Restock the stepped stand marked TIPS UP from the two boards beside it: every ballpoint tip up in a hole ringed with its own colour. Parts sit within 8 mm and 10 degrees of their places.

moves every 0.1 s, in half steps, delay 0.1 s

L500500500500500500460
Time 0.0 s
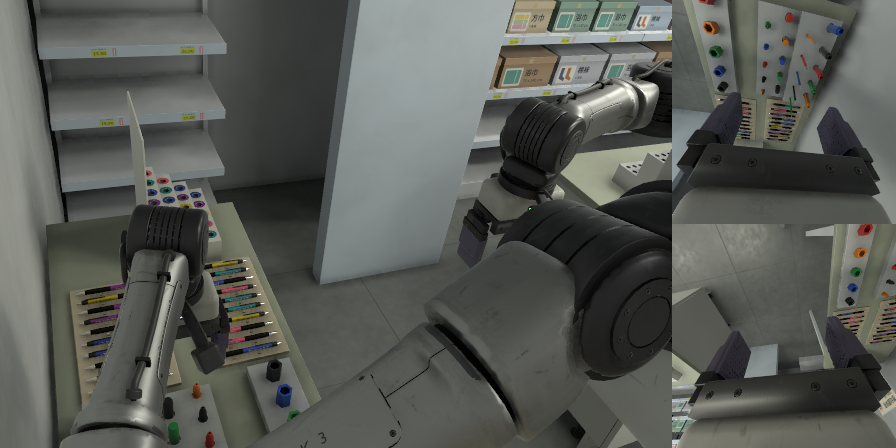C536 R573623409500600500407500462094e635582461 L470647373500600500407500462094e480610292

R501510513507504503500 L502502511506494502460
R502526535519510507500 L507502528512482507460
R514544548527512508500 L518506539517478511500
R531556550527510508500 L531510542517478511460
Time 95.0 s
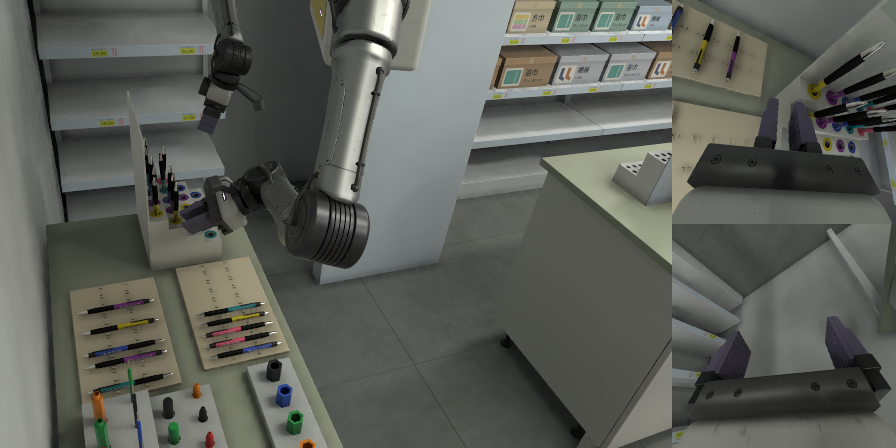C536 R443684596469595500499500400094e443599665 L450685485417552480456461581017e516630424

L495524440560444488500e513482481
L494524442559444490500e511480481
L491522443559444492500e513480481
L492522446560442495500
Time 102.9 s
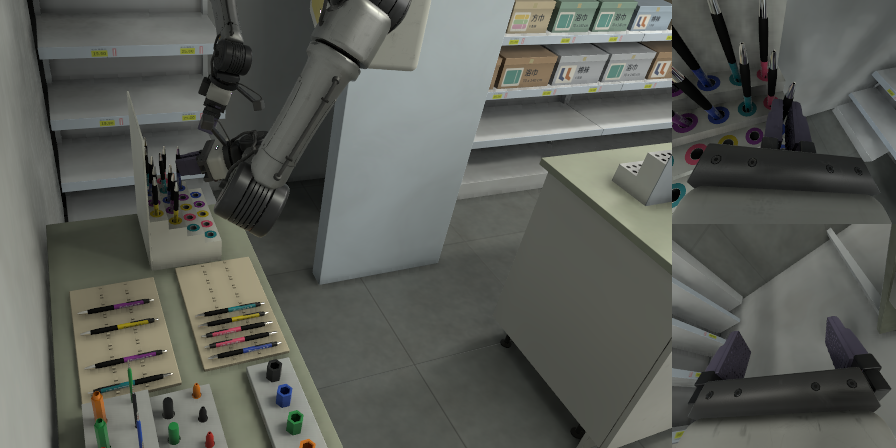C536 R443684596469595500499500400094e443599665 L437683538406534505505500600008e484644457

L500514500
hold
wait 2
L500500500500500500510
L500500500500500500509
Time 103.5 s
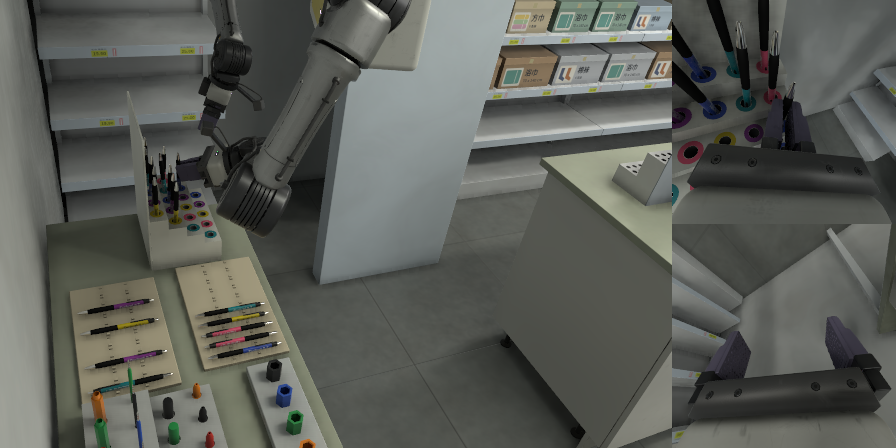C536 R443684596469595500499500400094e443599665 L437686538406534505505500600008e485645458

hold
hold
hold
hold
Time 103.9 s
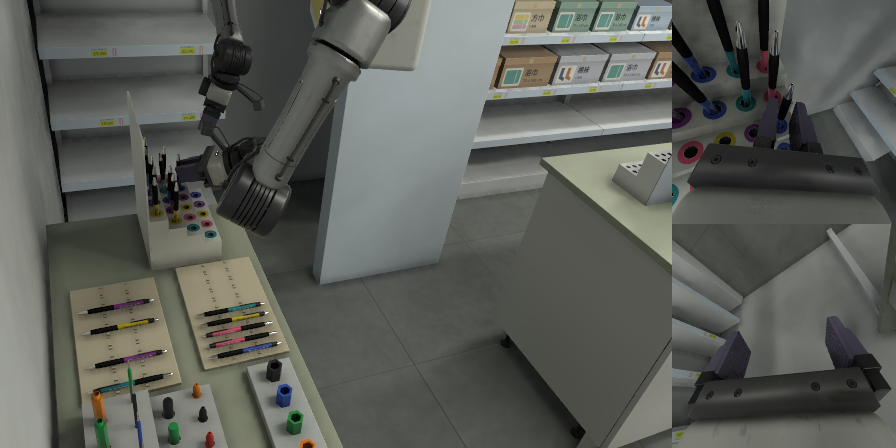C536 R443684596469595500499500400094e443599665 L437686538406534505505500600018e485645458

L509500499
L522500498
L535500485500498496500e512500485
L542500467499496491500e518494470
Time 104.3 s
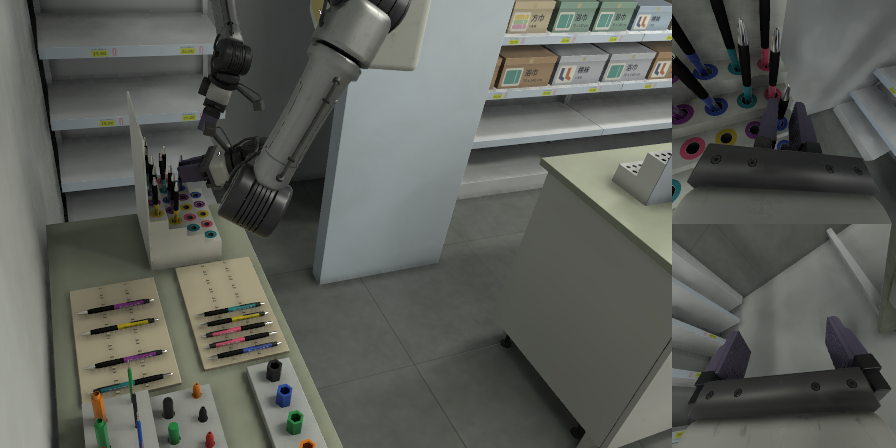C536 R443684596469595500499500400094e443599665 L439686538406534505505500600017e486645458

L543500441499494485500e527488450
L544502416501490479500e533476429
L539504395501486475500e536464415
L533504382502486471500e536452409
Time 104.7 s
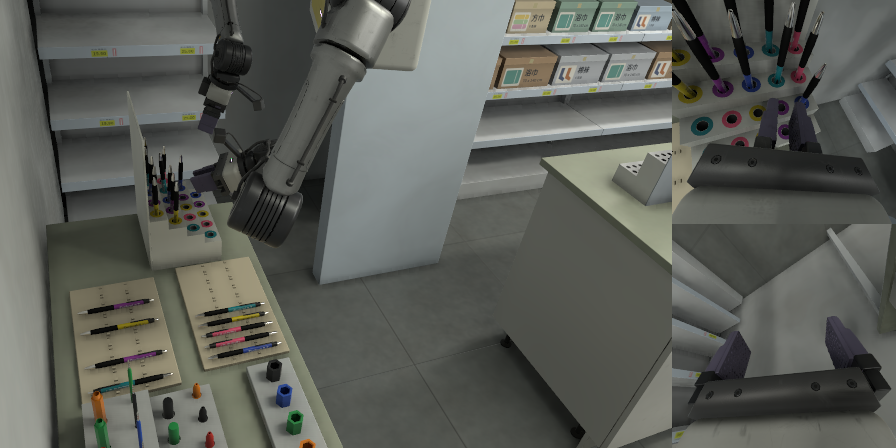C536 R444684596469595500499500400094e443599665 L450686523411546499499499600017e493640443

L523506381503484469500e532442407
L513508379503484469500e528434412
L495512381502484471500e520430422
L475516384504484472500e510430433
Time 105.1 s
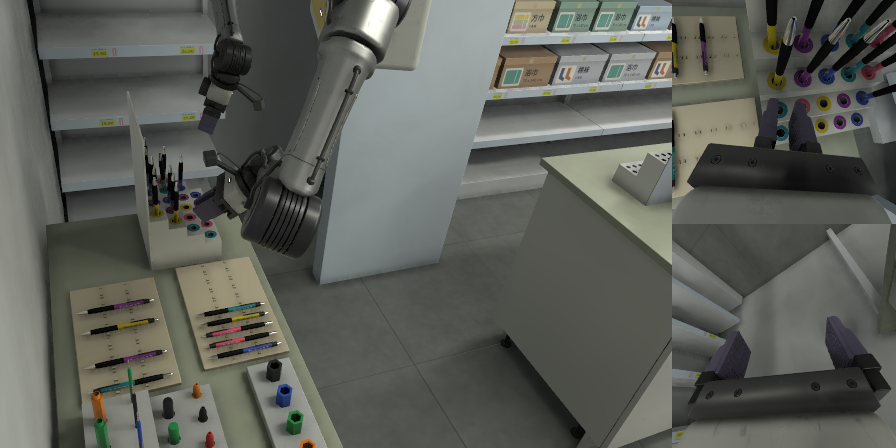C536 R444684596469595500499500400094e443599665 L454688497425565491487499599017e500626424

L454520393505484474500e498436448
L438524404507486477500
L423526414507486477500
L416528422506488479500
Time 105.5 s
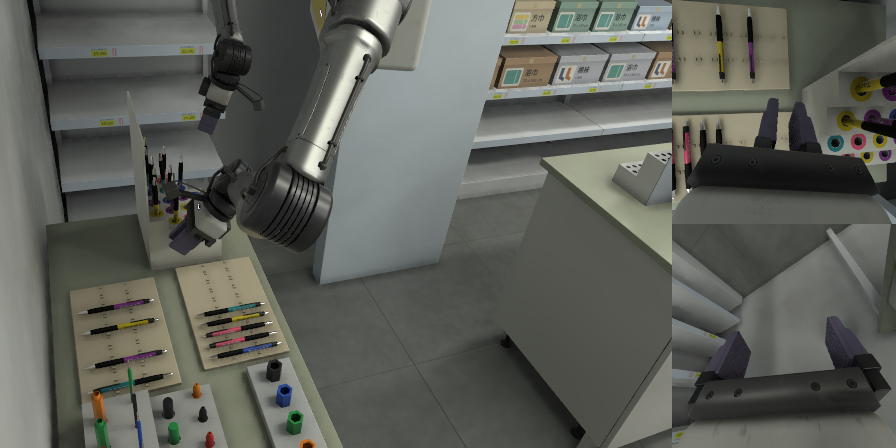C536 R444684596469595500499500400094e443599665 L445692477438577487477498597017e499616416

L410530428505488481500
L410532432505486481500
L414530440504488482500
L423530448504490484500
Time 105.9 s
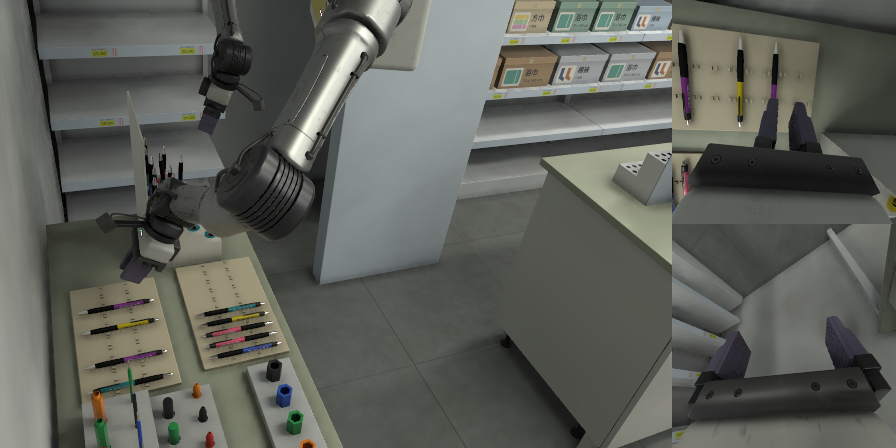C536 R444684596469595500499500400094e443599665 L424699459453587485466499594017e488611417

L442530461502492488500
L464526476501494492500
L483520489
L495510496
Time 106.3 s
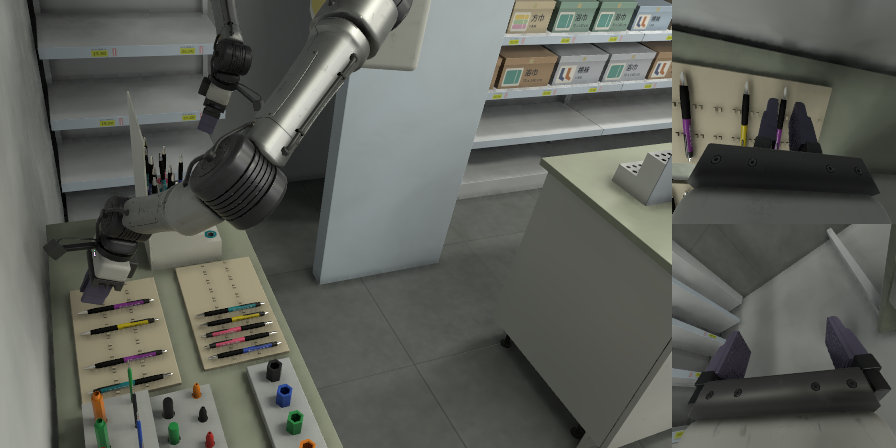C536 R443684596469595500499500400094e443599665 L413705452461591484461500592017e482612422

hold
hold
hold
L499516504500498500500
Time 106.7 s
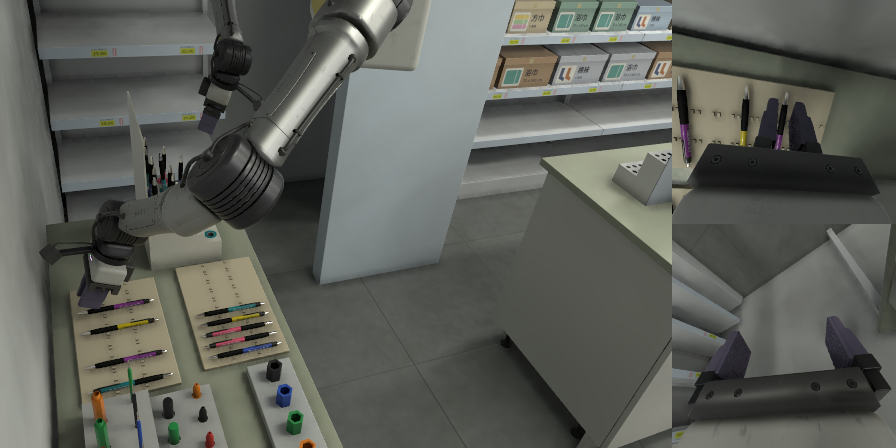C536 R443684596469595500499500400094e443599665 L412706452461591484461500592017e482613422

L498532506
L500532506
L501522503
L501512498
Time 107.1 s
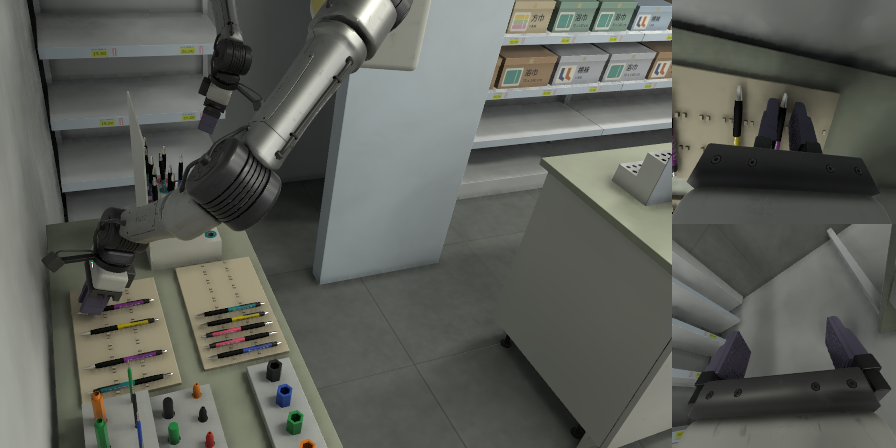C536 R443684596469595500499500400094e443599665 L412711452462591483461500592017e481616424

hold
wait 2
L500500500500500500483
hold
hold
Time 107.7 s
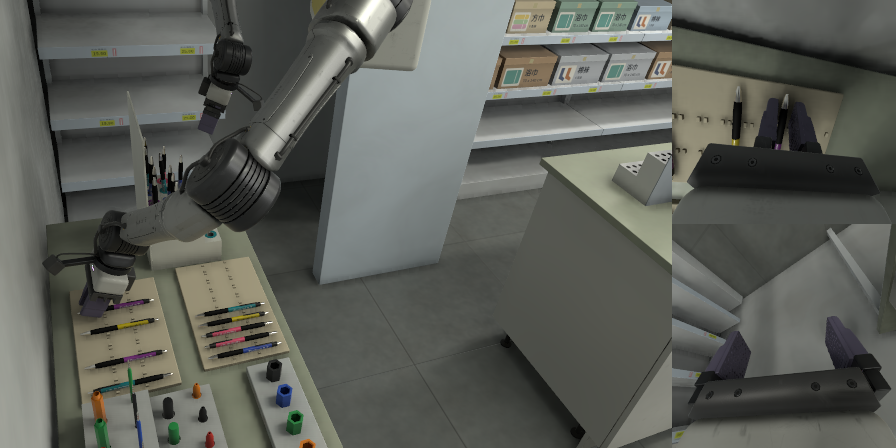C536 R443684596469595500499500400094e443599665 L412713452461591483461500592017e481616425

hold
hold
hold
L500490500
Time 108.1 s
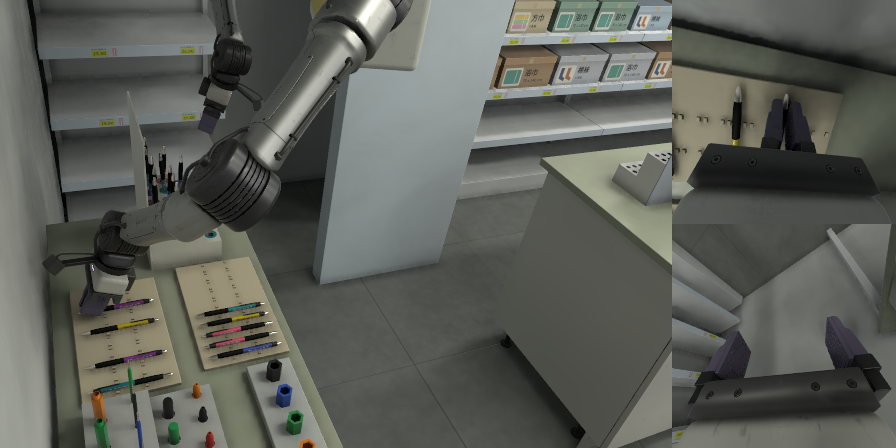C536 R443684596469595500499500400094e443599665 L412713452461591483461500592008e481616425

L502474501499500502500
L507458505498500506500
L518450515497502514500
L536446528495504524500
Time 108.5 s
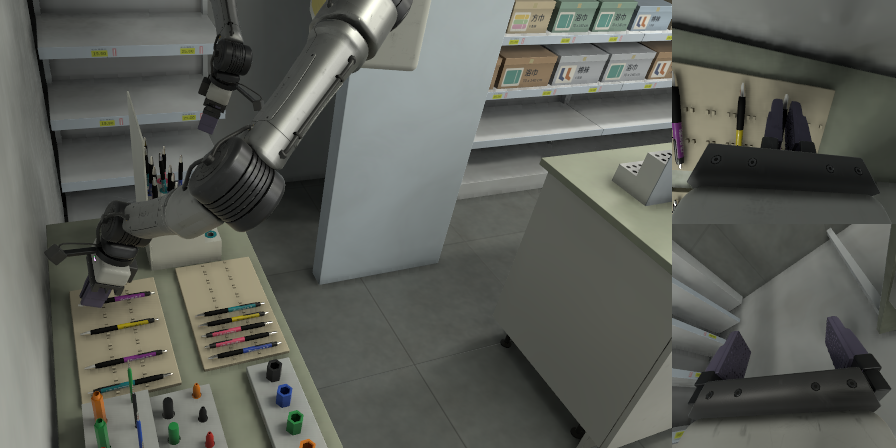C536 R443684596469595500499500400094e443599665 L414704454457588482461499592008e484613421

L559444541490506537500
L572440553487508546500
L576438560487508551500
L574436564489508552500e550522497
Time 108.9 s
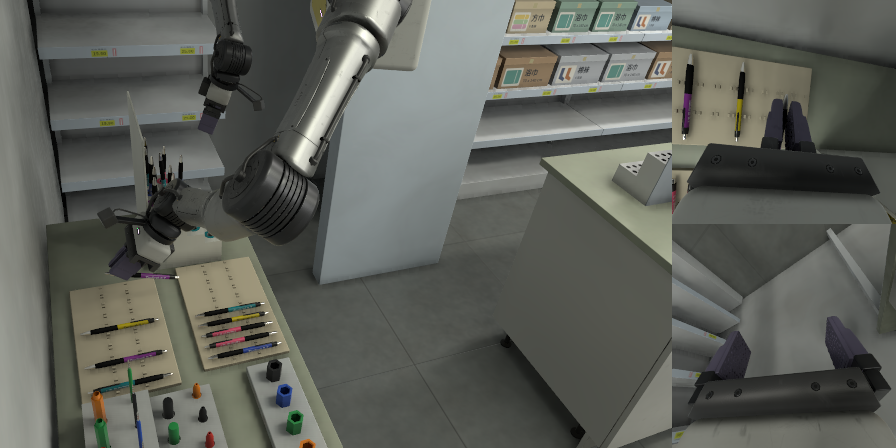C536 R444684596469595500499500400094e443599665 L428692464431570479467496594008e497615416

L575436567489506552500
L574436570487506553500
L572436576487508553500
L564438581487508553500
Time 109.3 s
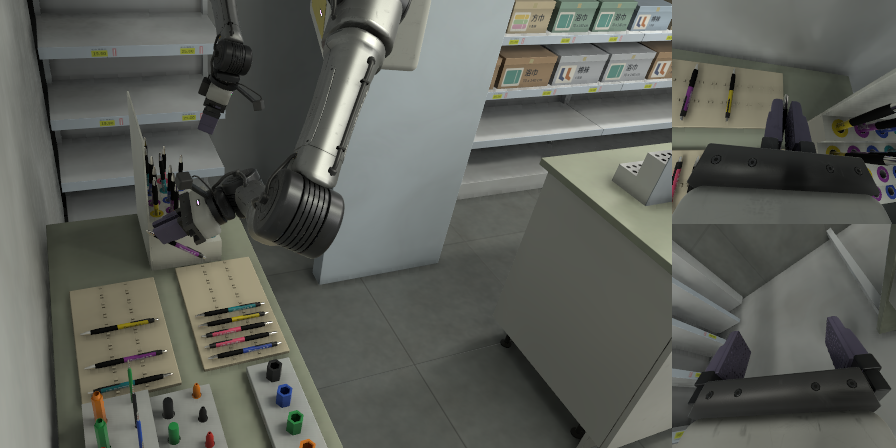C536 R444684596469595500499500400094e443599665 L442679477412542478473493596008e504620418

L553440588488510555500
L538448599488512555500e492562561
L517458609488514555500e475560572
L490468614489518552500e462556580
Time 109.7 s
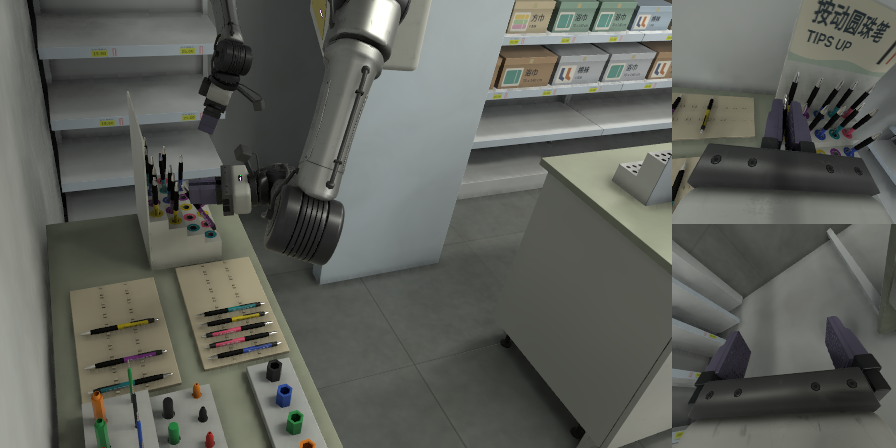C536 R444684596469595500499500400094e443599665 L452666499401497485485493599008e504635432

L471478617489520547500e451548584
L461488609489518541500e446538582
L459496593491516535500e449526575
L467502571495514526500
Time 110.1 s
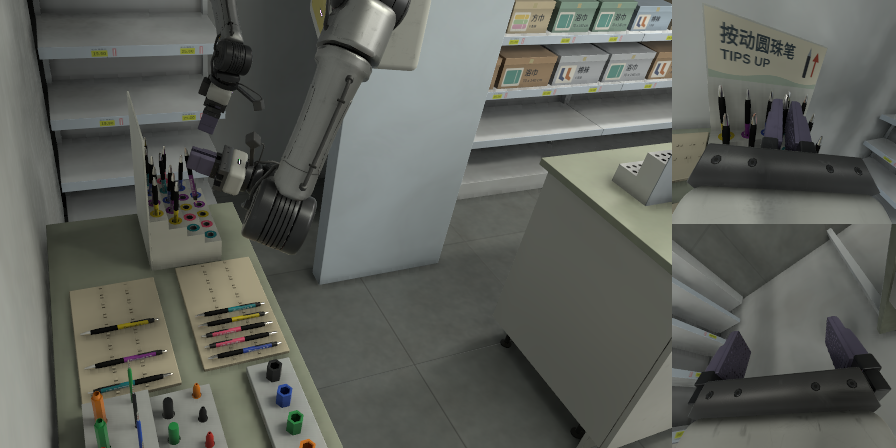C536 R443684596469595501499500400094e443599665 L444663522406465499500498600008e494644449

L478508547496510516500
L488510526497506507500
L495506509
hold
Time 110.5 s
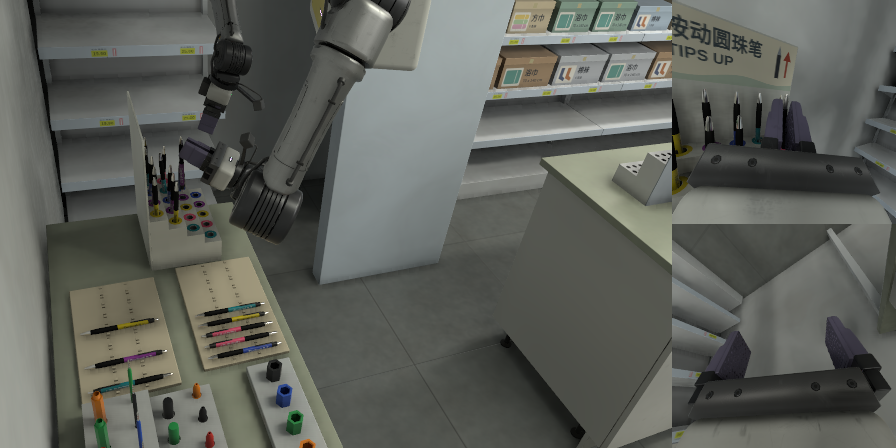C536 R444684596469595500499500400094e443599665 L441665529409458504505500600008e491646455

hold
hold
L500510500
L500520500
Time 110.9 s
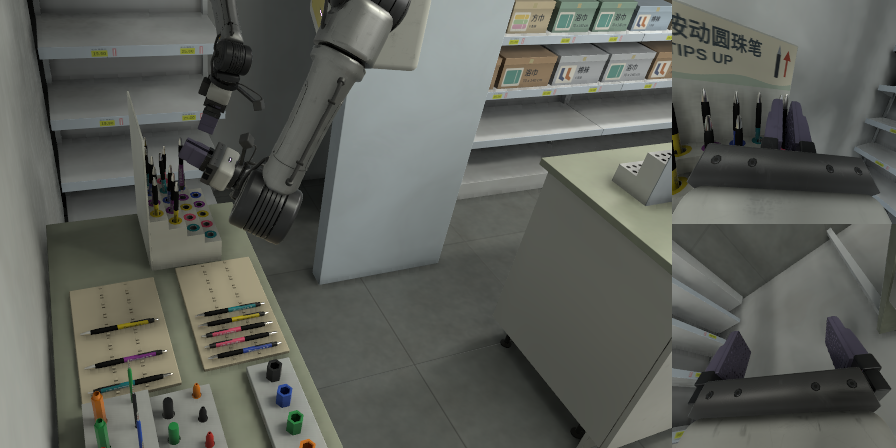C536 R443684596469595500499500400094e443599665 L441665529409458504505500600008e490646455

L502530501
L500538500
L500544500
L500544500
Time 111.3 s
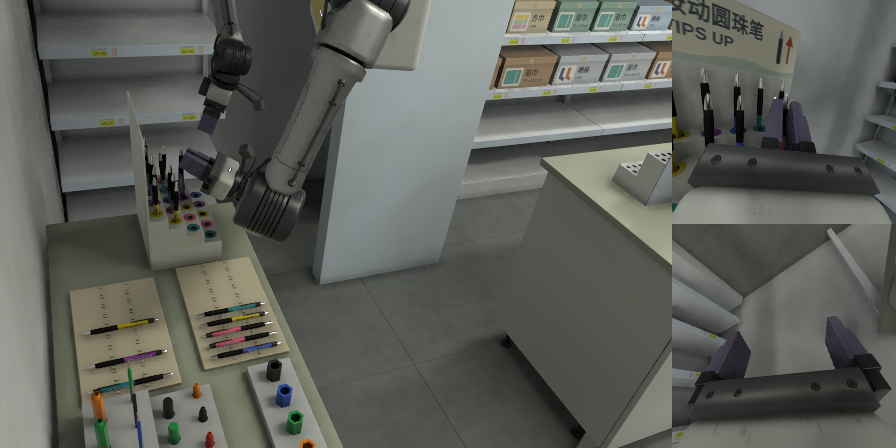C536 R443684596469595500499500400094e443599665 L441673529409458504505500600008e492648459

L500536500
L500526500e499506515
L500514500501500498500e495502509
L500504500
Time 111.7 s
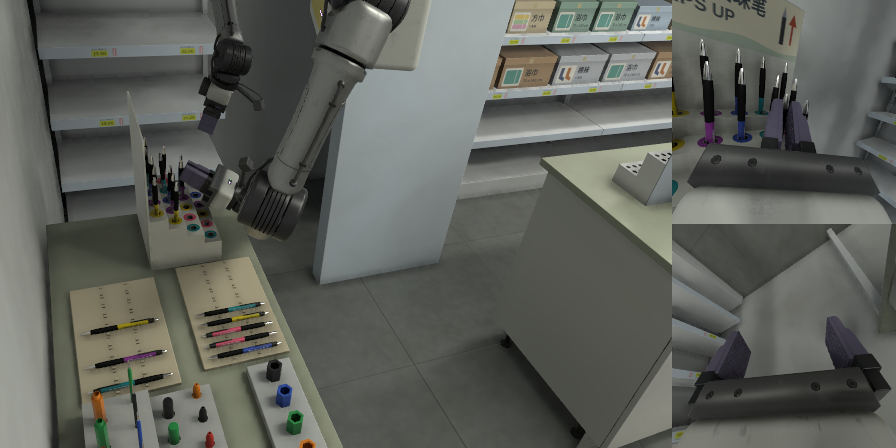C536 R444684596469595500499500400094e443599665 L441679529409458504505500600008e492649463

hold
hold
L500500500500500500510
L500500500500500500509
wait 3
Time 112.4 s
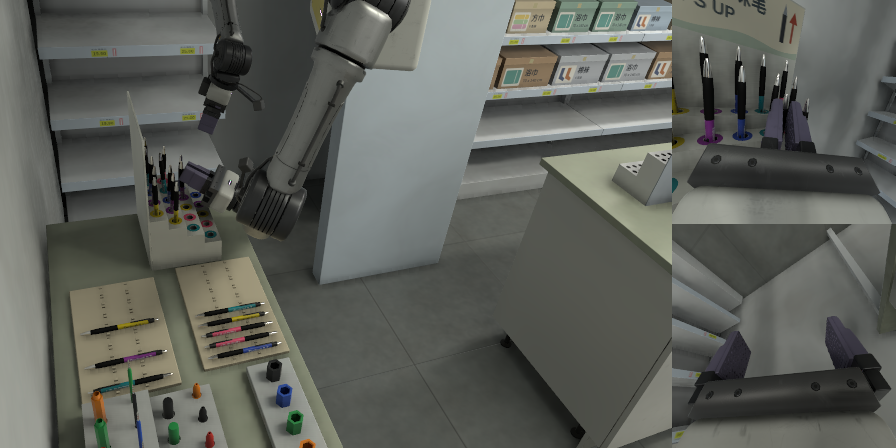C536 R443684596469595500499500400094e443599665 L441679529409459504505500600016e492649462

hold
L507500498
L523502496
L535504487501498492500
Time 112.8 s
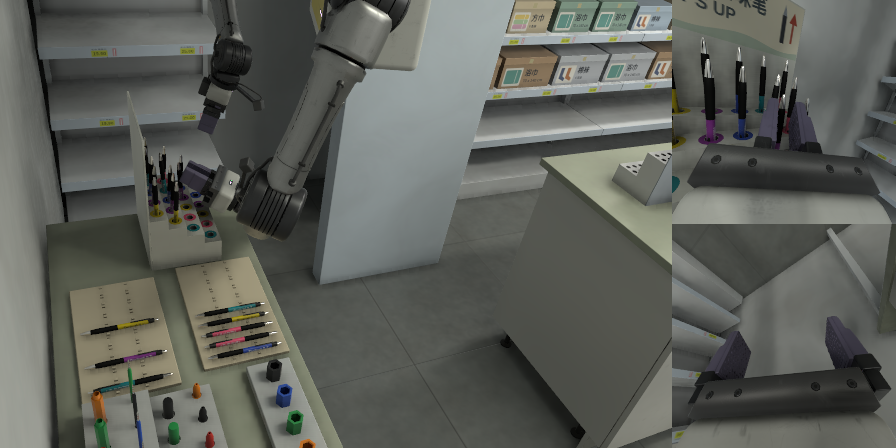C536 R443684596469595500499500400094e443599665 L442679529409459504505500600017e493649462

L533506474503498480500
L524510453505496463500
L517514432508494450500
L514520416510492438500e528460408
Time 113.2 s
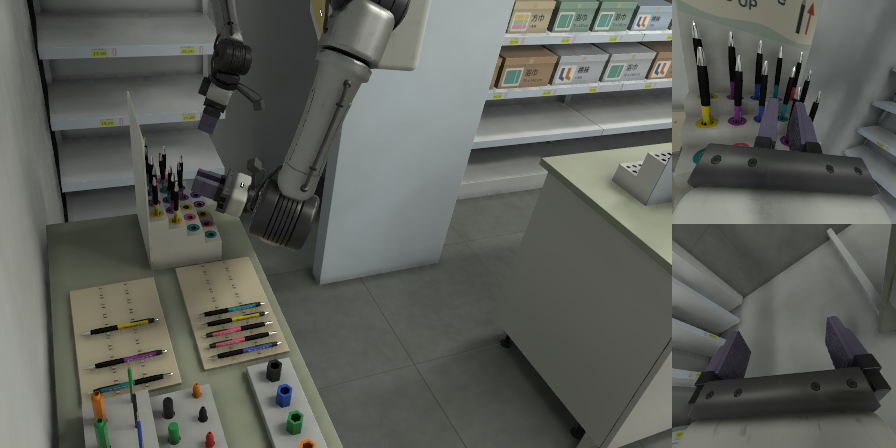C536 R443684596469595500499500400094e443599665 L449681519401483500501495600017e500646450

L515524409511492431500e523448404
L515526408512492428500e523440404
L520528407512492428500e521432410
L525530409512492428500e514426416
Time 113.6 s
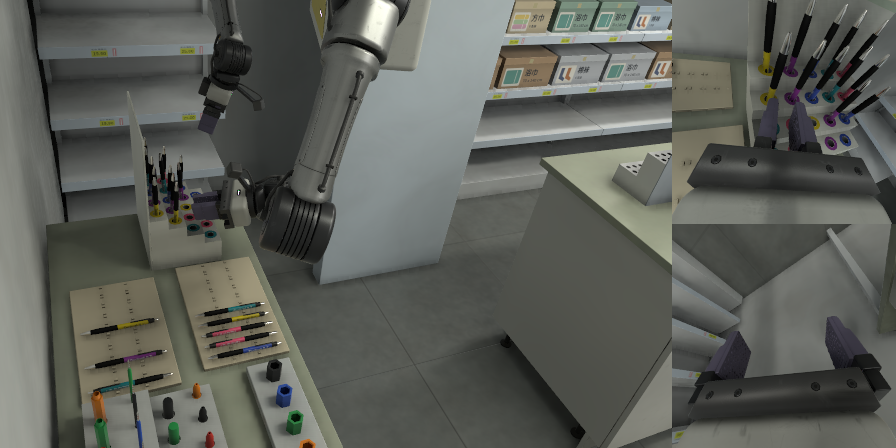C536 R443684596469595500499500400094e443599665 L452686502404529495492489599017e504638434

L528534412513492426500e509422424
L530536415513492426500e504420433
L533538416513494426500e496418441
L536536420513494426500
